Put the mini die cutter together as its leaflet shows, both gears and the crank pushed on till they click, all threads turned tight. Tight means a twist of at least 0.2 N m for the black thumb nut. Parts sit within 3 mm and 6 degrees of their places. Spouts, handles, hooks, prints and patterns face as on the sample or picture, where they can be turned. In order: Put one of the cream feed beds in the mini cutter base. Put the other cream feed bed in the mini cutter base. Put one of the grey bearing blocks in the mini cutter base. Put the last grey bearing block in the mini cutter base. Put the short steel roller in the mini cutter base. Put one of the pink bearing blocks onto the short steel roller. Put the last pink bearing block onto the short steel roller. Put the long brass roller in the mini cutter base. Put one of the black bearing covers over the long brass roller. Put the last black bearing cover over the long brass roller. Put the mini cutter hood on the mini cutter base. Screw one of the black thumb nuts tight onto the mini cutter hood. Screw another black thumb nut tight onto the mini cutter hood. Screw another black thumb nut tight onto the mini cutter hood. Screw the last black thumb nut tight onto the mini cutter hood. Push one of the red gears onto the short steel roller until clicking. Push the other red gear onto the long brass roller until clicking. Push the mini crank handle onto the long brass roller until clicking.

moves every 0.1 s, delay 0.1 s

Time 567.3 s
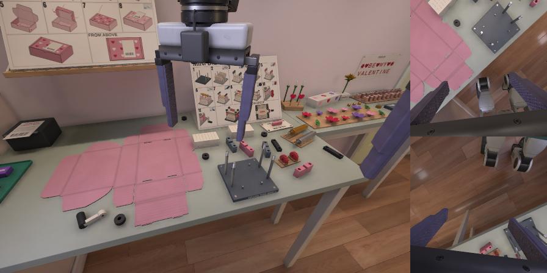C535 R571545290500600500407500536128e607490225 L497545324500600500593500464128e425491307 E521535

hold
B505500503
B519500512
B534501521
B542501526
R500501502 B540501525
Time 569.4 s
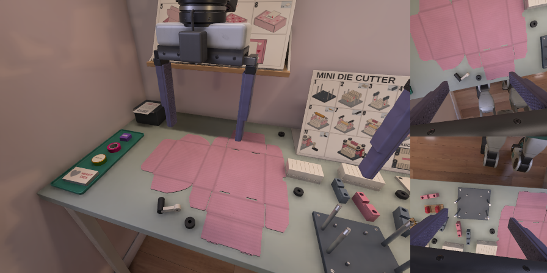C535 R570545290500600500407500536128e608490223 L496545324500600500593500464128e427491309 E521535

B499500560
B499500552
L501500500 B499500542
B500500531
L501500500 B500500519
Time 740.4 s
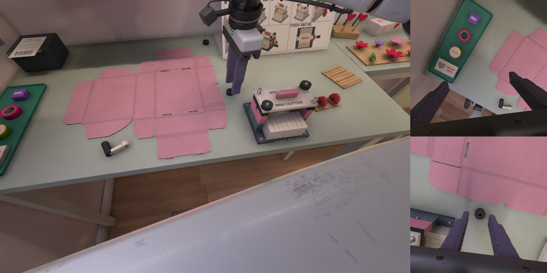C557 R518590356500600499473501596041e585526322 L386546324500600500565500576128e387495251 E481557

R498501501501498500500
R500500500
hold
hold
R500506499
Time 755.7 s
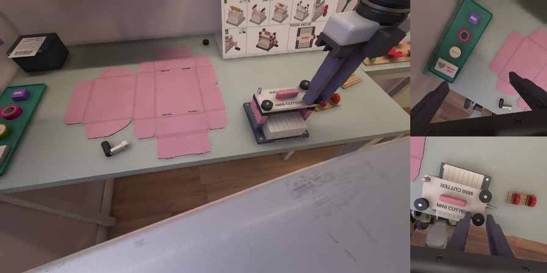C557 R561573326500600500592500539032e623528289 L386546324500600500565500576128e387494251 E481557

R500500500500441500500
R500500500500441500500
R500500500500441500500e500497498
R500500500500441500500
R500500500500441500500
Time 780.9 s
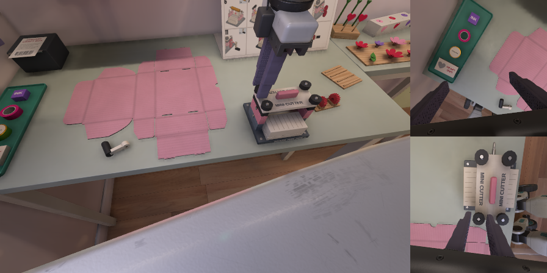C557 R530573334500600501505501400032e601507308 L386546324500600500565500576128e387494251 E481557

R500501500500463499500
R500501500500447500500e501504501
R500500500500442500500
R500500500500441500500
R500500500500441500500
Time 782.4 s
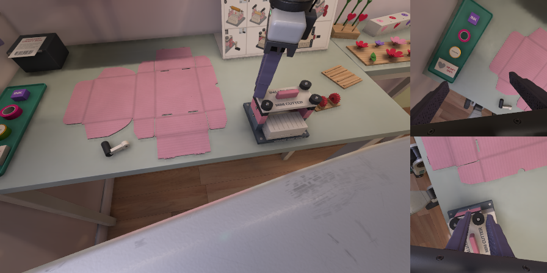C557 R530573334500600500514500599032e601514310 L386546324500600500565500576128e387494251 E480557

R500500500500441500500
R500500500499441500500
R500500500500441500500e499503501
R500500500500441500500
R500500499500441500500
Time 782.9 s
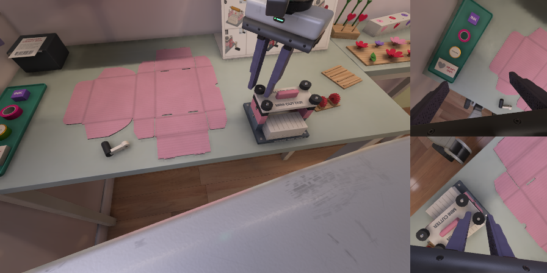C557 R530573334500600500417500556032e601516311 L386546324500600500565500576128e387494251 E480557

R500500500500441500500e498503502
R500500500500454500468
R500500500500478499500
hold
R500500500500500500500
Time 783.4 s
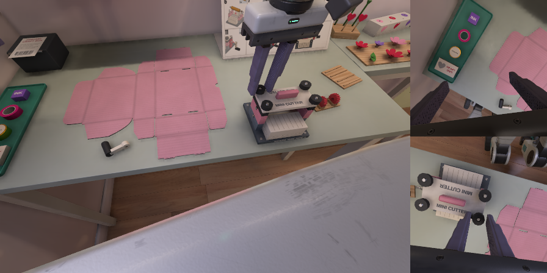C557 R530573334500600500404500472026e601518312 L386546324500600500565500576128e387494251 E481557

hold
hold
R500500500500514500500
R500500500500537500500
R500500500500553500500e501495498
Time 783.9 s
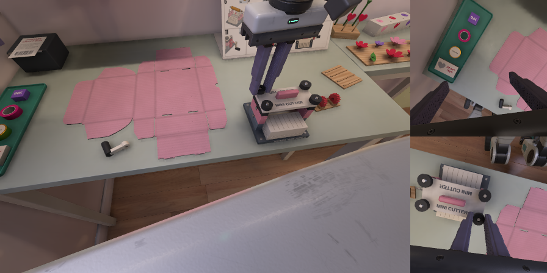C557 R530573334500600500402500480023e601518312 L386546324500600500565500576128e387494251 E480557

R500500500500558500500
R500500500500559500500
R500500500500559500500e499495499
R500500500500559500500
R500500500500559500500
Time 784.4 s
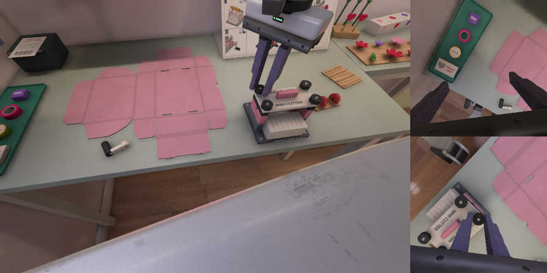C557 R530573334500600500436500576023e601516311 L386546324500600500565500576128e387494251 E480557

R500500500500560500500e500494498
R500500500500560500500
R500500500500559500500
R500500500500559500500
R500500500500559500500e500494498
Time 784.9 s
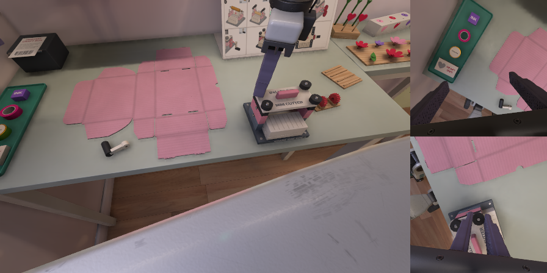C557 R530573334500600500541500591023e601514310 L386546324500600500565500576128e387494251 E480557

R500500500500559500500
R500500500500559500500
R500500500500559500500e499493498
R500500500500559500500
R500500500500559500500
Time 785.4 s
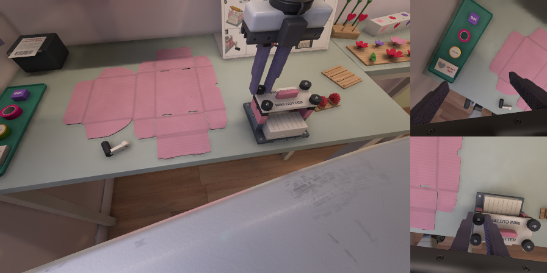C557 R530573334500600500600500502023e601511309 L386546324500600500565500576128e387494251 E480557

R500500500500559500500
R500500500500559500500e499493498
R500500500500559500500
R500500500500559500500
R500500500500546500500
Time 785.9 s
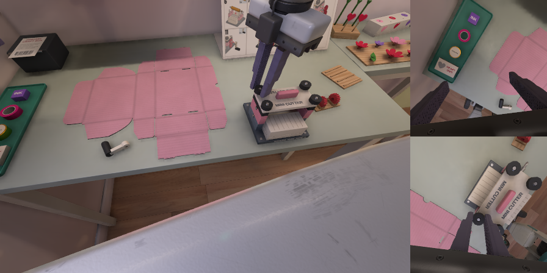C557 R530573334500600500546500411023e601508308 L386546324500600500565500576128e387494251 E481557

R500500500500522500500
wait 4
R500501500
hold
hold
R500501500500500500510
R500501500500500500509
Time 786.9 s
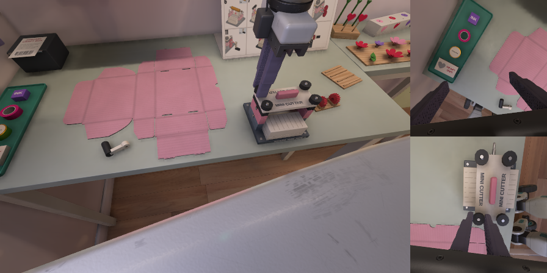C557 R530573334500600500506500400023e601507308 L386546324500600500565500576128e387494251 E480557

hold
hold
R500500500500487500500e500498499
R500500500500463500500
R500500500500447500500
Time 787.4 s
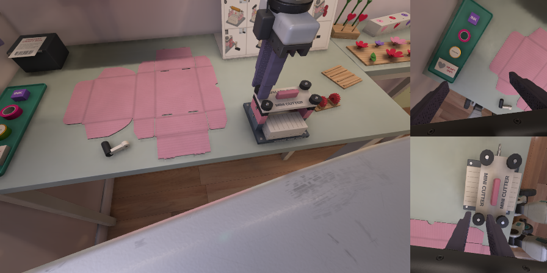C557 R530573334500600500521500402032e601507308 L386546324500600500565500576128e387494251 E480557

R500500500500442500500
R500500500500441500500e501504501
R500500500500441500500
R500500500500441500500
R500500500500441500500
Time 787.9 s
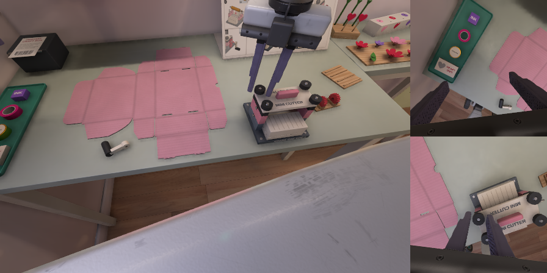C557 R530573334500600500597500475032e601510309 L386546324500600500565500576128e387494251 E481557

R500500500500441500500e500503501
R500500500500441500500
R500500500500441500500
R500501500500441500500e500504501
R500500500500441500500
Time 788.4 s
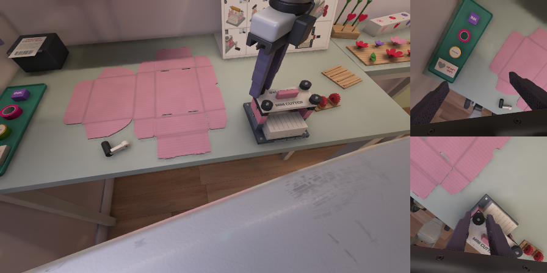C557 R530573334500600500565500576032e601513310 L386546324500600500565500576128e387494251 E481557

R500500500500441500500
R500500500500441500500
R500500500500441500500e499501501
R500500500500441500500
R500500500500441500500
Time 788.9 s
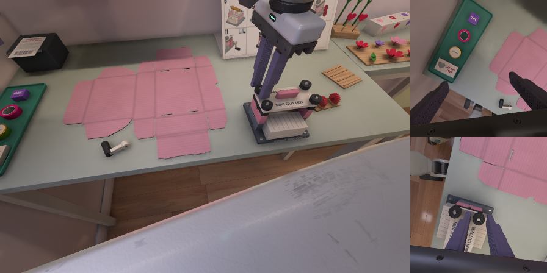C557 R530573334500600500459500591032e601515311 L386546324500600500565500576128e387494251 E480557

R500500500500441499500
R500500500500441499500e498502502
R500500500500454500467
R500500500500478500500
hold
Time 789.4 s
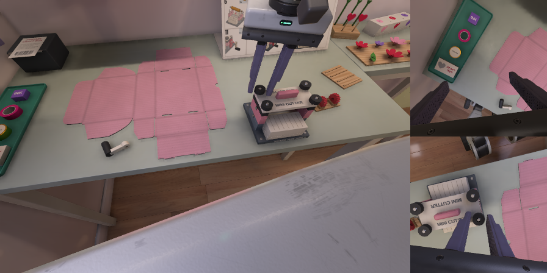C557 R530573334500600500402500518032e601517311 L386546324500600500565500576128e387494251 E481557

hold
hold
hold
R500500500500513500500
R500500500500537500500
R500500500500554500500e500496499
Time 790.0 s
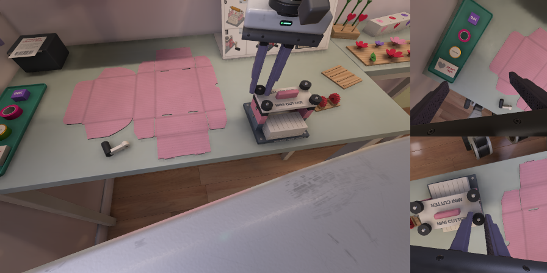C557 R530574334500600500403500525024e601517311 L386546324500600500565500576128e387494251 E480557

R500500500500558500500
R500500500500559500500
R500500500500559500500e501494498
R500500500500559500500
R500500500500559500500
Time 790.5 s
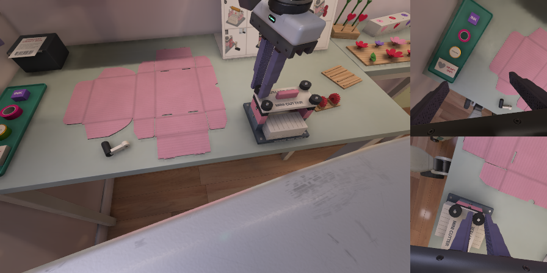C557 R530574334500600500475500597024e601515311 L386546324500600500565500576128e387494251 E480557

R500500500500559500500e501495498
R500500500500559500500
R500500500500559500500
R500500500500559500500e500495498
R500500500500559500500
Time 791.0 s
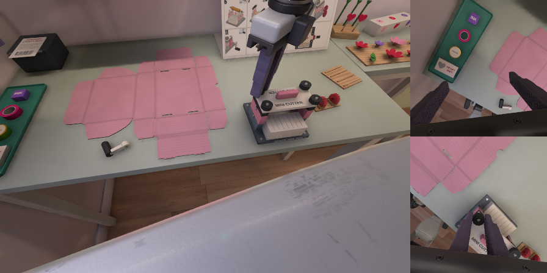C557 R530574334500600500577500564024e601513310 L386546324500600500565500576128e387494251 E481557

R500500500500559500500
R500500500501559500500e500494498
R500500500500559500500
R500500500500559500500
R500500500500559500500e499492497
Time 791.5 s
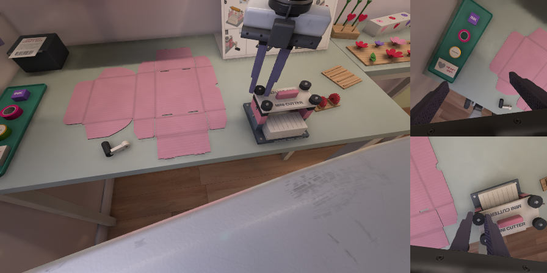C557 R530574334500600500591500459024e601510309 L386546324500600500565500576128e387494251 E481557

R500500500500560500500
R500500500500560500500
R500500500500546500500
R500500500500522500500
hold
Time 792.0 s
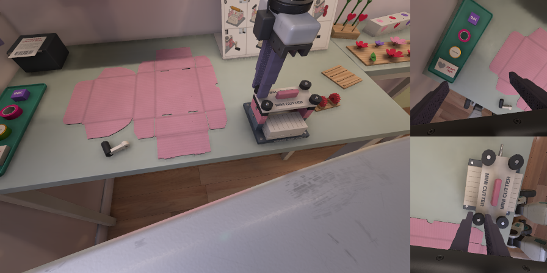C557 R530574334500600500510500400024e601507308 L386546324500600500565500576128e387494251 E480557

hold
R500500500500499500510
R500500500500499500508
R500500500500500500500
hold
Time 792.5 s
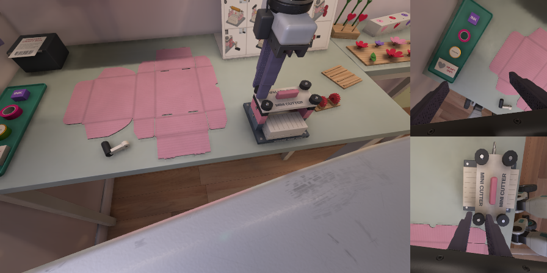C557 R530574334500600500506500400034e601507308 L386546324500600500565500576128e387494251 E480557

R500500500500496500500
R500500500500475500500
R500500500500453500500e500503501
R500500500500443500500
R500500500500441500500
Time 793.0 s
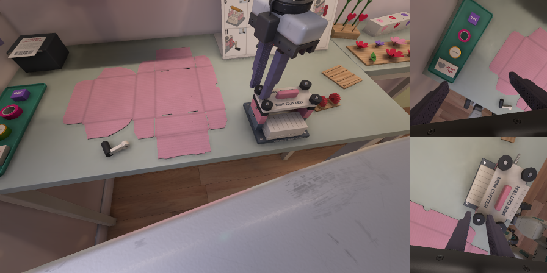C557 R530574334500600500551500414032e601508308 L386546324500600500565500576128e387494251 E480557

R500500500500441500500
R500500500500441500500e500502501
R500500500500441500500
R500500500500441500500
R500501500500441500500
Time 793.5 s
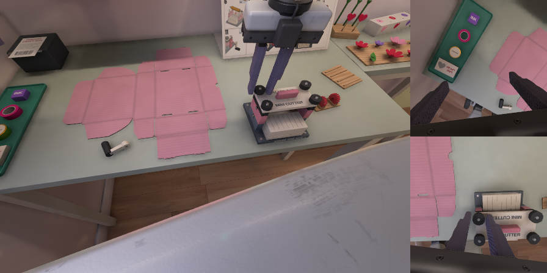C557 R530574334500600500600500508032e601511310 L386546324500600500565500576128e387494251 E481557

R500500500500441500500e501504501
R500500500500441500500
R500500500500441500500
R500500500500441500500e501505501
R500500500500441500500
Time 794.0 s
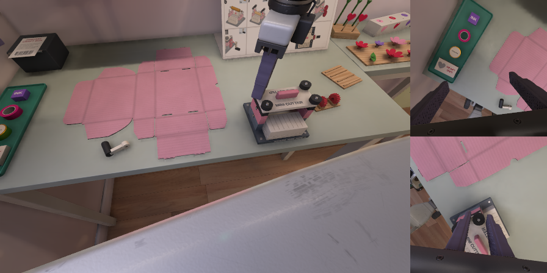C557 R530574334500600500536500593032e601514311 L386546324500600500565500576128e387494251 E481557

R500500500500441500500e501502500
R500500500500441500500
R500500500499441500500
R500500500499441500500
R500500500500441500500e499502501
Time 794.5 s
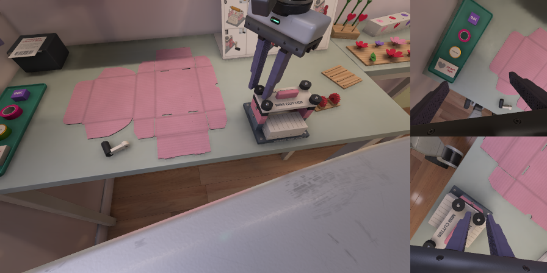C557 R530574334500600500431500573032e601516311 L386546324500600500565500576128e387494251 E481557

R500500500500441500500
R500500500500441500500
R500500500500445500468
R500500500500466500500
R500500500500488500500e500496499
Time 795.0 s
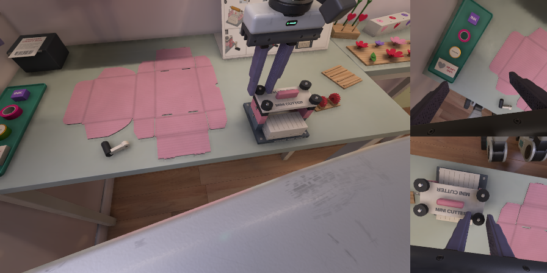C557 R530574334500600500403500477032e601519312 L386546324500600500565500576128e387494251 E480557

hold
hold
hold
R500500500500504500500
R500500500500524500500
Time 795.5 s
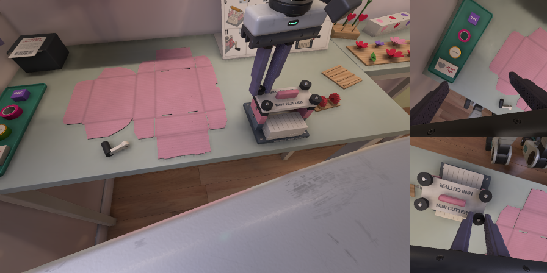C557 R530574334500600500404500473023e601518312 L386546324500600500565500576128e387494251 E481557

R500500500500545500500
R500500500500554500500
R500500500500556500500
R500500500500556500500e500494498
R500500500500556500500
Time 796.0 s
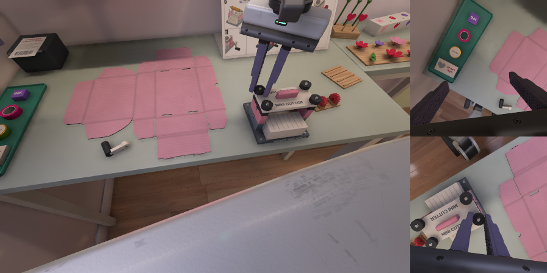C557 R530574334500600500418500557023e601517312 L386546324500600500565500576128e387494251 E481557

R500500500500556500500
R500500500500556500500
R500500500500556500500e501494498
R500500500500556500500
R500500500500556500500
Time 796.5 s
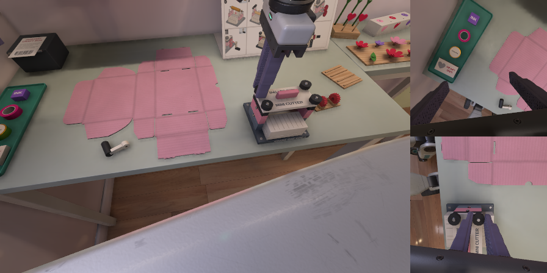C557 R530574334500600500510500600023e601515311 L386546324500600500565500576128e387494251 E481557

R500500500500556500500
R500500500500556500500e500494498
R500500500500556500500
R500500500500556500500
R500500500500556500500
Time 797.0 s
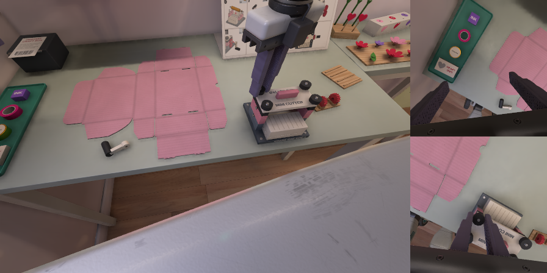C557 R530574334500600500592500540023e601512310 L386546324500600500565500576128e387494251 E481557

R500500500500556500500e500493498
R500500500500556500500
R500500500500556500500
R500500500500552500500
R500500500500533500500
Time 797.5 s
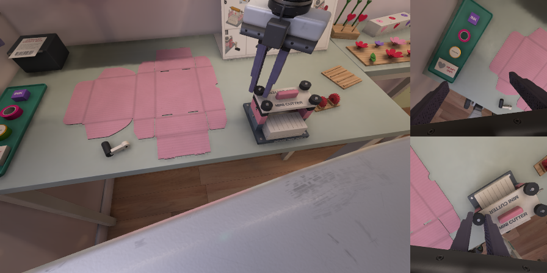C557 R530574334500600500580500441023e601510309 L386546324500600500565500576128e387494251 E480557

R500500500500513500500
hold
hold
R500500500500502500510
R500500500500502500508
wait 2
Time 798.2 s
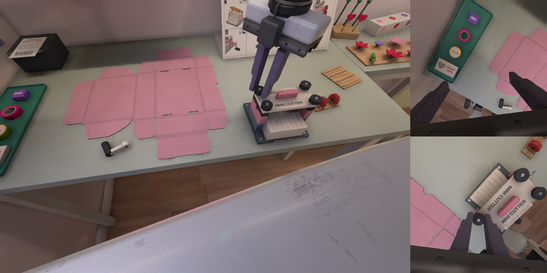C557 R530574334500600500568500427023e601510309 L386546324500600500565500576128e387494251 E480557

hold
hold
hold
hold
R500490500e500493497
R502481500500500500514
